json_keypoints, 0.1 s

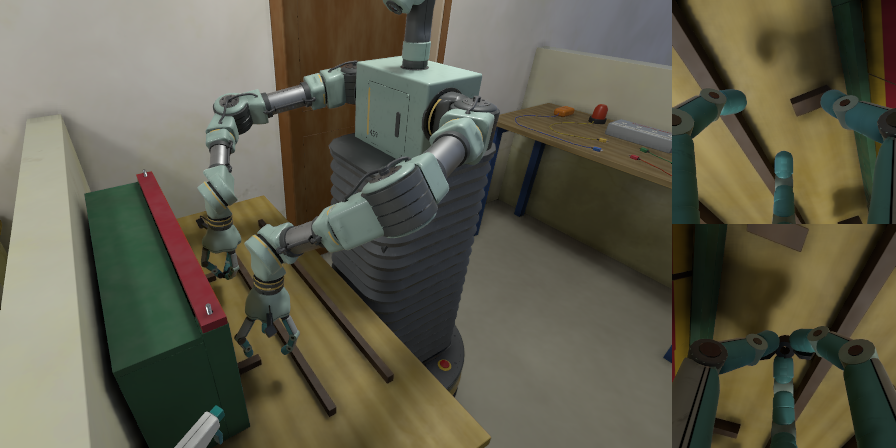R 549 -89 76, 8 -2 -100, -98 21 -8, 13, tips 0 -13 145, 13 7 146, -13 7 146. L 550 196 83, 14 2 -99, 98 16 14, 69, tips 0 42 146, 37 -21 146, -37 -21 147. Base. Camera 729 764 764, -44 -71 -55, -85 53 0
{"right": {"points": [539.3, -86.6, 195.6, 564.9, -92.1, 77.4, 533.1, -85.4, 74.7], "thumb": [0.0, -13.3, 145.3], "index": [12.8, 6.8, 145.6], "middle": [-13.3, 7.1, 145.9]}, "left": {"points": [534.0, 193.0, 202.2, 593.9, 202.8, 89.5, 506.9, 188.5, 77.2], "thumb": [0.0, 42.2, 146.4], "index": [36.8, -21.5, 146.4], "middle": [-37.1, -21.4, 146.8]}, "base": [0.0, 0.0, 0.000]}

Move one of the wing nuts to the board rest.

{"right": {"points": [537.5, -30.9, 175.2, 558.2, -34.7, 56.7, 538.2, -30.9, 54.8], "thumb": [0.0, -7.7, 142.8], "index": [3.3, 3.0, 140.8], "middle": [-2.3, 2.1, 140.7]}, "left": {"points": [533.9, 192.9, 202.1, 593.8, 202.8, 89.4, 506.8, 188.5, 77.1], "thumb": [0.0, 42.9, 146.7], "index": [37.0, -21.3, 146.4], "middle": [-37.8, -21.4, 146.5]}, "base": [0.1, 0.0, 0.000]}
